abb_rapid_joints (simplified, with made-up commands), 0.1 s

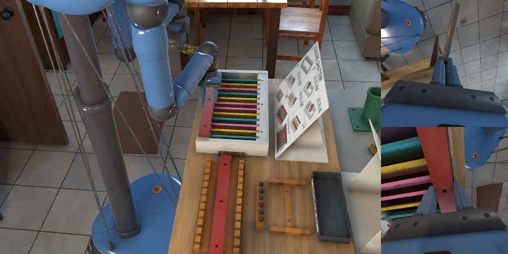R joints -37 -5 110 -1 -107 -24, 337 -25 76, -1 -2 -100, -88 48 0, 40. L joints 23 -8 126 0 -114 -80, 352 331 145, 6 2 -100, 84 54 6, 7. Torso joints 802. Base. Camera -171 -1277 1118, 24 71 -66, 93 -36 -6
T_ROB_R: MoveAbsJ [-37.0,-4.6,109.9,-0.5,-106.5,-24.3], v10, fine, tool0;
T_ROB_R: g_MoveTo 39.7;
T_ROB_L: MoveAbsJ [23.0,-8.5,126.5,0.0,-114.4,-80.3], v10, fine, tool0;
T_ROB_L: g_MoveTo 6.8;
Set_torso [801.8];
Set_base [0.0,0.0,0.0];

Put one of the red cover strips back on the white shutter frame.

T_ROB_R: MoveAbsJ [-37.1,-5.4,110.4,-0.2,-105.4,-24.1], v40, fine, tool0;
T_ROB_R: g_MoveTo 0.0;
T_ROB_L: g_MoveTo 0.0;
Set_base [0.1,-0.1,0.0];
